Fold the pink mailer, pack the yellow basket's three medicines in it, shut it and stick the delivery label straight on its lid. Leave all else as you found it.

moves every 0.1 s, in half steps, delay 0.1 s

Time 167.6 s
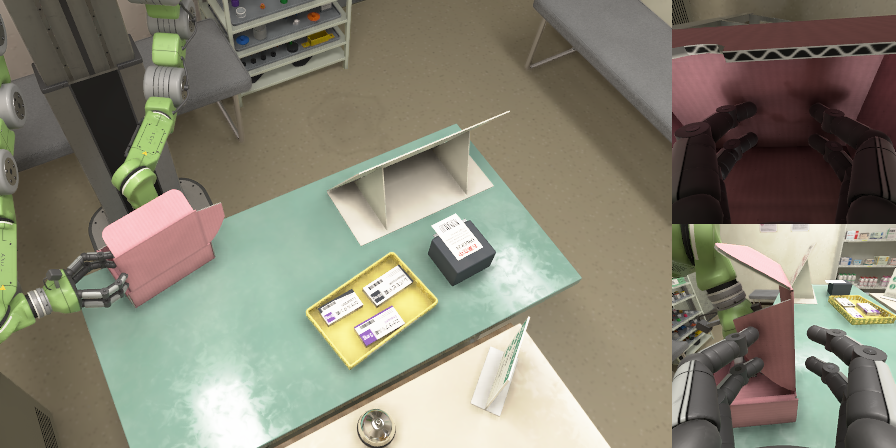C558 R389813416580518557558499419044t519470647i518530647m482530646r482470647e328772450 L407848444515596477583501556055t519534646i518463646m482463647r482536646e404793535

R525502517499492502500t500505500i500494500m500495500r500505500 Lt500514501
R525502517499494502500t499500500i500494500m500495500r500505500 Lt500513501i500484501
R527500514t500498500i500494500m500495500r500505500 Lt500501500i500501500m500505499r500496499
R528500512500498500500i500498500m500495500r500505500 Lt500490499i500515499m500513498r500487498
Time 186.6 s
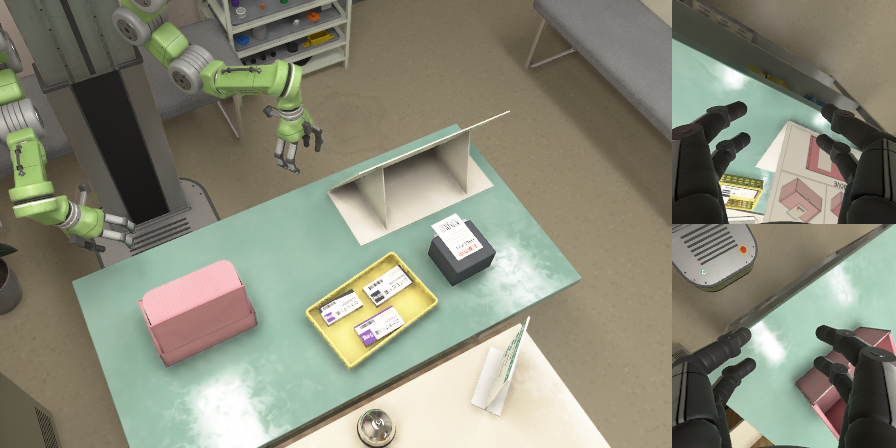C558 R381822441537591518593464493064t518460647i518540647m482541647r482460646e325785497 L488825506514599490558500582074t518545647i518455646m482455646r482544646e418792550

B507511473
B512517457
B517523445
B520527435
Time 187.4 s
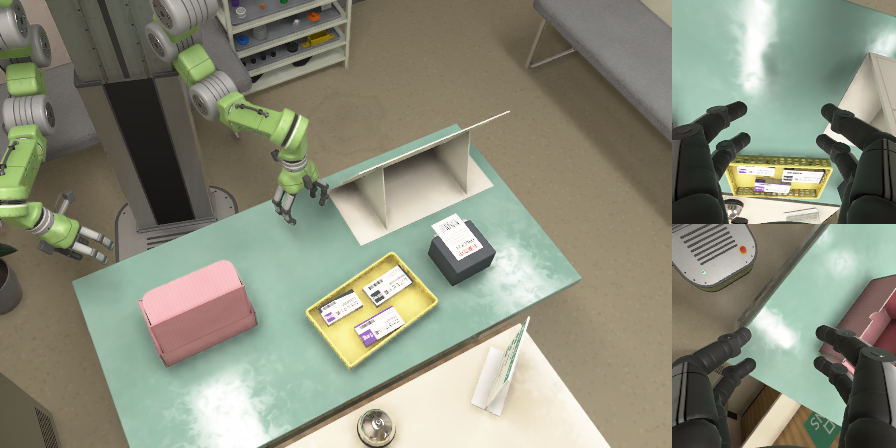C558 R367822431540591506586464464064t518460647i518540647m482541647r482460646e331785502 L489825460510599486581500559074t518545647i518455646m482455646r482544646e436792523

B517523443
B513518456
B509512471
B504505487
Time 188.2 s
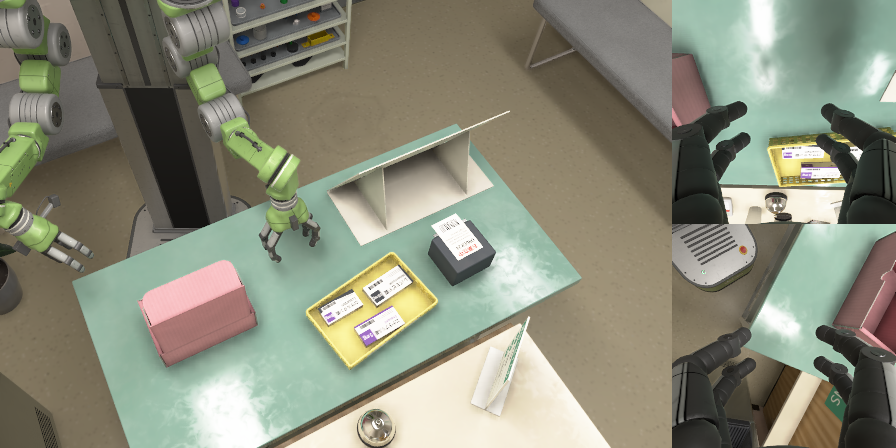C558 R359821429541591500580464452064t518460647i518540647m482541647r482460646e334785504 L484825440508598485588500547074t518545647i518455646m482455646r482544646e441792510

hold
L524504482t500502500i500498500m500498500r500503500
L548504466500498500500t500508500i500493500m500492500r500508500
L566506451t500513500i500487500m500487500r500513500
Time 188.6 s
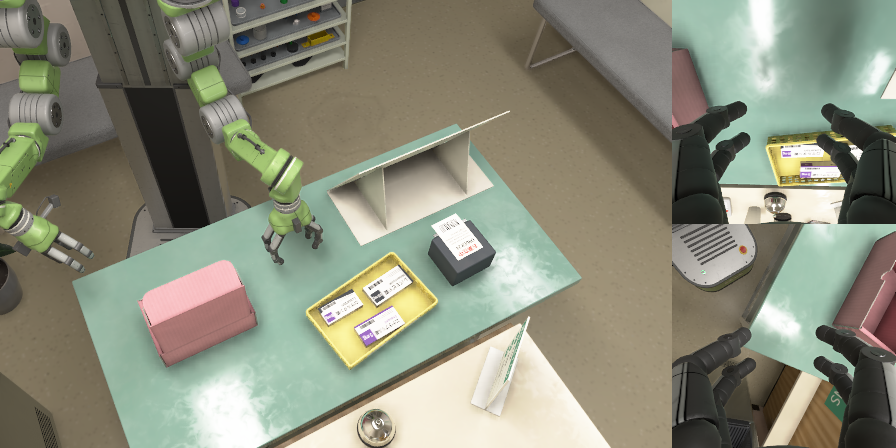C558 R359822429541591500580464452064t518460647i518540647m482541647r482460646e334785503 L489826436508599485588500548079t518547647i518453646m482453646r482547646e444792506

L575506443500498500500t500516500i500483500m500483500r500517500
L581506439500496500500t500516500i500483500m500483500r500517500
L583508439t500512500
L583508439498496498500
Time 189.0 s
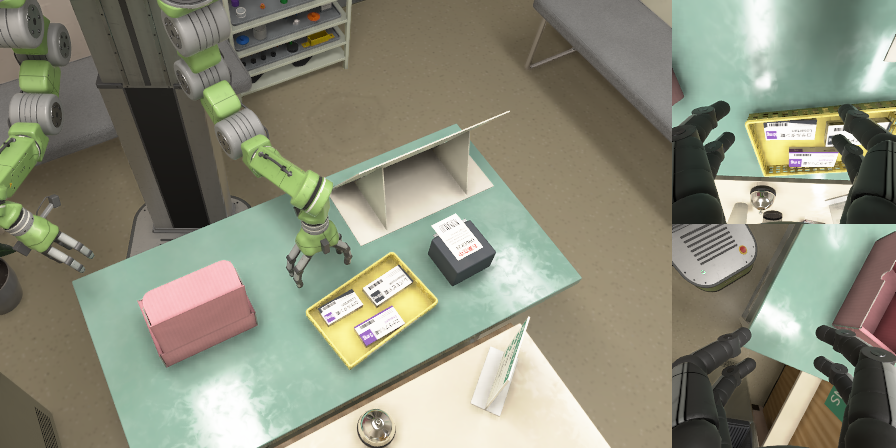C558 R359822429541591500580464452064t518460647i518540647m482541647r482460646e334785504 L505828424507599486587501549118t518567647i518434647m482433647r482567647e456788491

L581506439498496498500
L581506439t500499500
L583506439500498498500
L581506439500496498500
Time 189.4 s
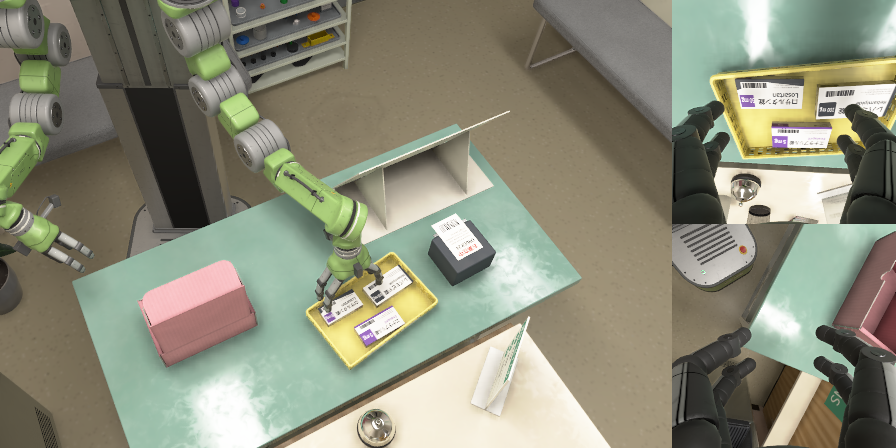C558 R359822429541591500580464452064t518460647i518540647m482541647r482460646e334785504 L522830411507599487586500551121t518568647i518432646m482432646r482568646e469780478

L577504441
L560504453498498498500
L542500468
L520498484
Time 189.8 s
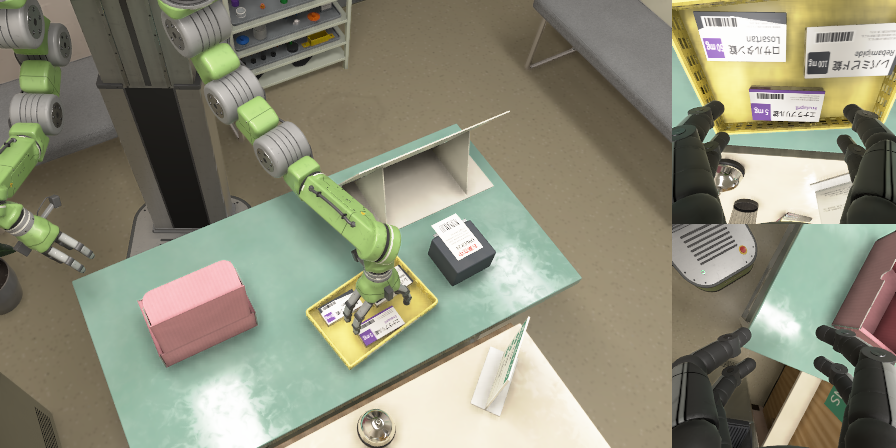C558 R360822429541591500580464452064t518460647i518540647m482541647r482460646e334785504 L536832400507599488585501553120t518568647i518432646m482432646r482568646e480768467

L506496496
hold
hold
hold
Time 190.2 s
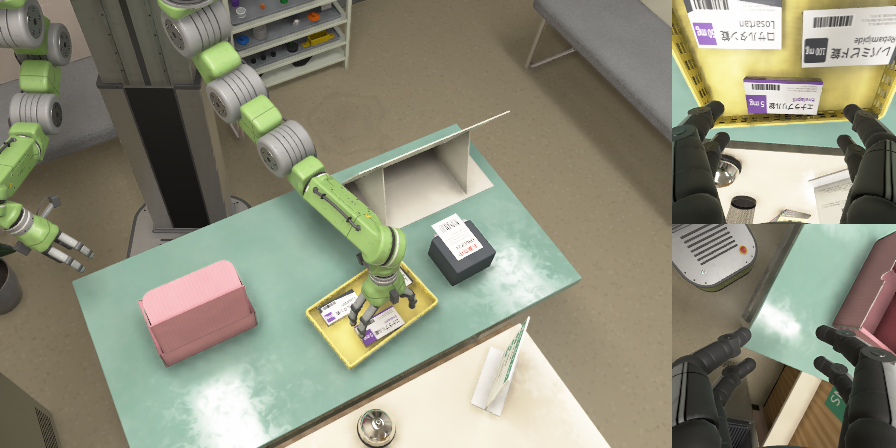C558 R359822429541591500580464452064t518460647i518540647m482541647r482460646e334785504 L537831400508599487585500553120t518568647i518432646m482432646r482568646e481767466

hold
hold
L496498502
hold
L496496502
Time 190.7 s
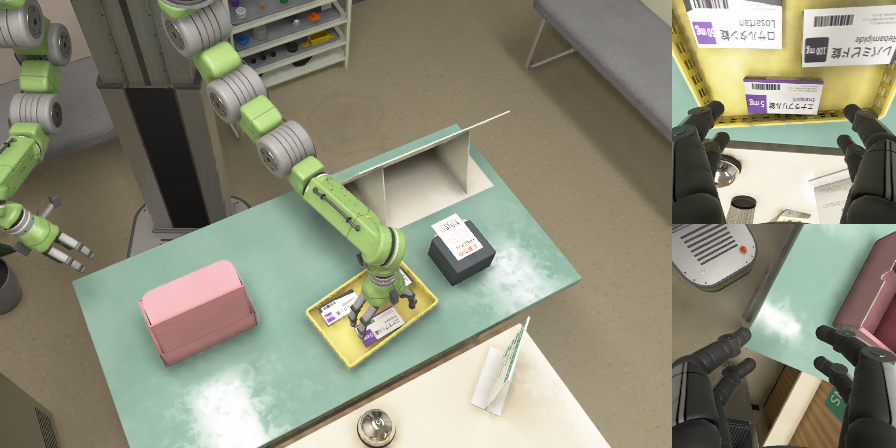C558 R360822429541591500580464452064t518460647i518540647m482541647r482460646e334785504 L537832399508599487585500553120t518568647i518432646m482432646r482568646e481767466

hold
hold
L496522502t500499500i500503501m500503501r500497501
L496548504500502500500t500492502i500513503m500513503r500487503
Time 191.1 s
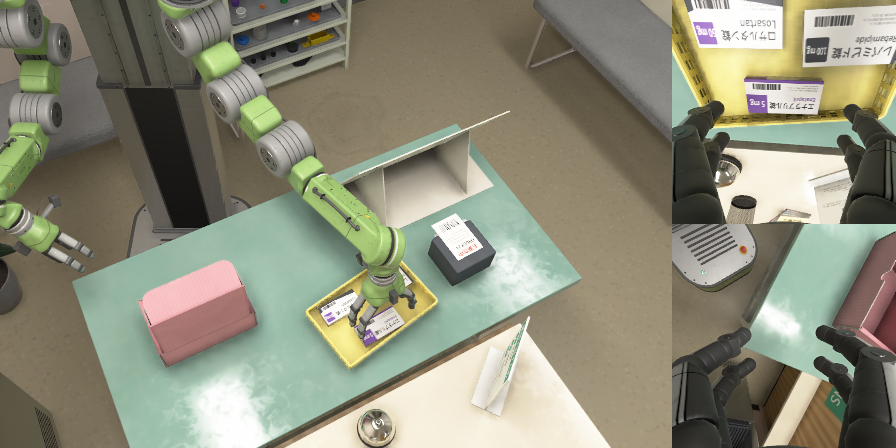C558 R359822429541591500580464452064t518460647i518540647m482541647r482460646e334785504 L536833399508599487585500553120t518568647i518432647m482432647r482568647e481767466

L496560504t500498500i500503501m500504501r500496501
L496554504t500492501i500512502m500513502r500488502
L496540502t500503498i500495498m500495498r500505498
L496528504t500498500i500504500m500503500r500497500
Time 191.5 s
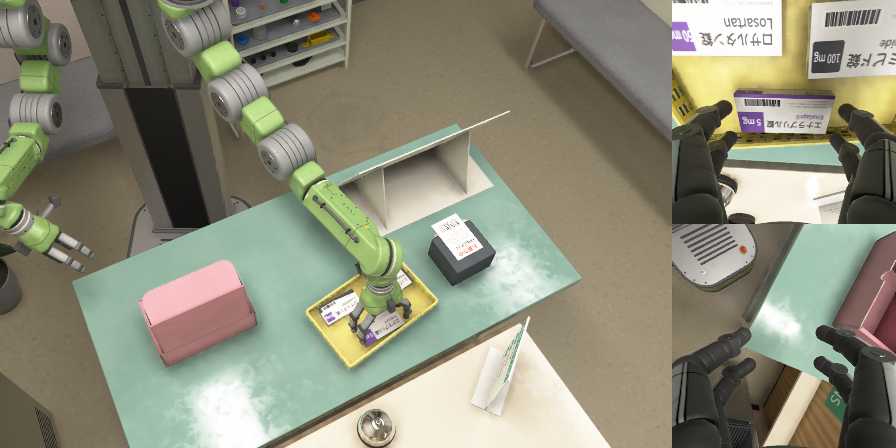C558 R360822429541591500580464452064t518460647i518540647m482541647r482460646e334785504 L536845400507599487585500552104t518561648i518441648m482442649r482558649e482769466

L498518502t500505499i500493498m500492498r500507498
L498518504r500505499
Li500494499r500505499
L498502502i500498499
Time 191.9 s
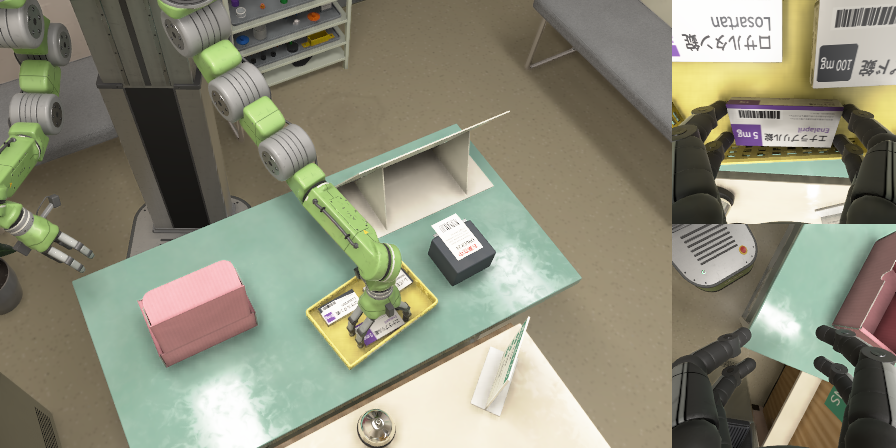C558 R359822429541591500580464452064t518460647i518540647m482541647r482460646e334785504 L536848400508599487585500552115t518566647i518435647m482435647r482565647e482768465

Li500499500r500501500
hold
Lt500495500i500503500m500503500r500497500
Lt500494500i500505500m500505500r500495500
hold
Lt500496500i500506500m500505500r500496500
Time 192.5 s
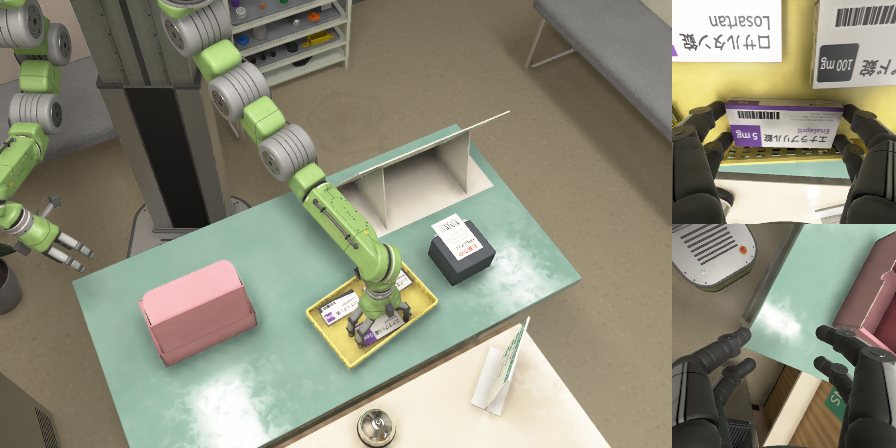C558 R359822429541591500580464452064t518460647i518540647m482541647r482460646e334785504 L536848400508599487585500552111t518563646i518436646m482438647r482563647e482768465

Li500506500m500499500r500501500
Lt500502500i500507500r500501500
Lt500499501i500504501m500504501r500496501
Lt500495501i500509502m500511501r500490501
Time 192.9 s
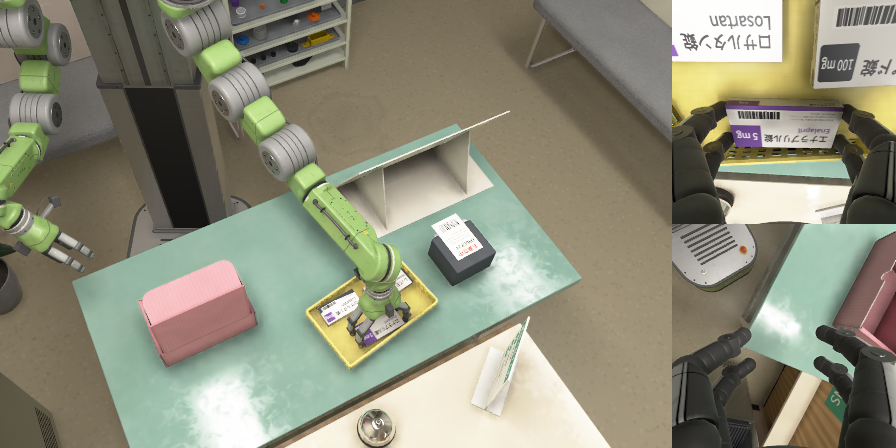C558 R359822429541591500580464452064t518460647i518540647m482541647r482460646e334785504 L536848399508599487585500552108t518563646i518439646m482438647r482563647e482768465

Lt500489502i500514503m500516502r500484502
Lt500489502i500516503m500516502r500484502
Li500516502
hold
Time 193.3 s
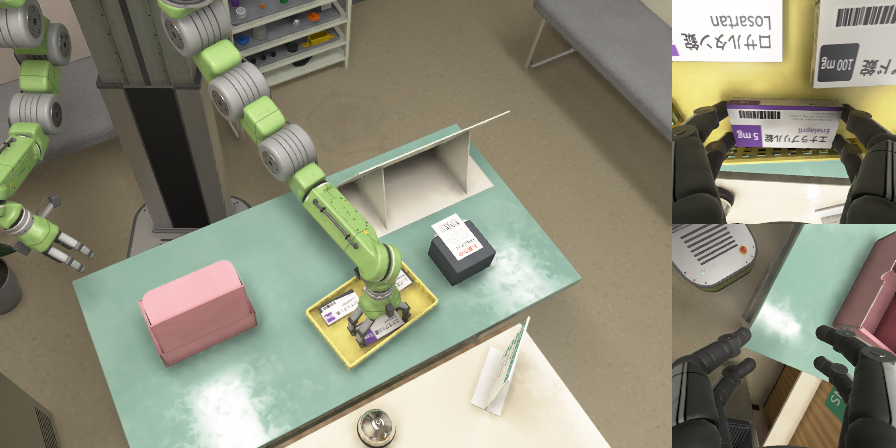C558 R359822429541591500580464452064t518460647i518540647m482541647r482460646e334785504 L536848399507599487585500552104t518561647i518441647m482441647r482560647e482768465

Lm500515501
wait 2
L498472504
L498440504
L490418508
L476418520502502500500e480518518
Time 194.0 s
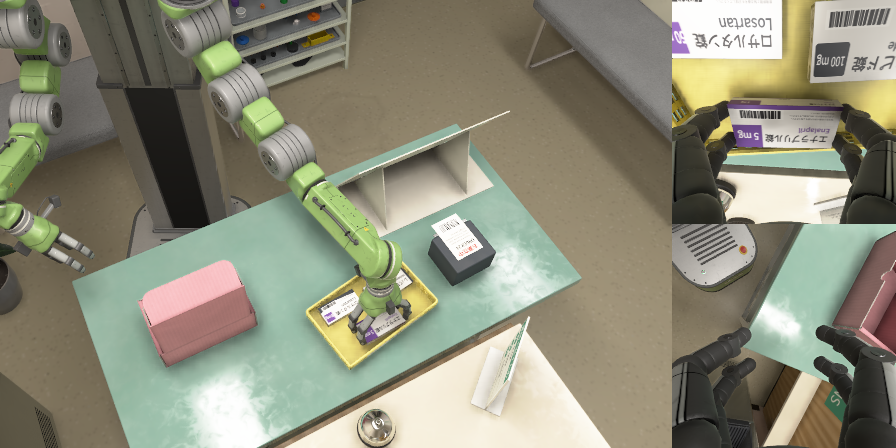C558 R360822429541591500580464452064t518460647i518540647m482541647r482460646e334785504 L536841400508599487585500552104t518561647i518441647m482441647r482561647e480769467

L448436540504502502500
L421458557506504504500
L407478571508504506500
L405484573510504506500
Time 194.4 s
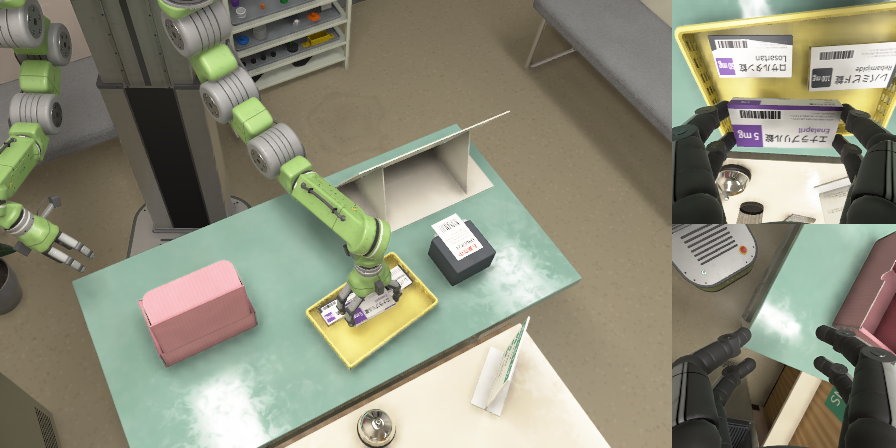C558 R359822429541591500580464452064t518460647i518540647m482541647r482460646e334785504 L524829408507599489586500550104t518561647i518441647m482441647r482561647e470779476

L403488573510504506500
L403488573510506506500
L401488571510506506500
L399488567510504506500
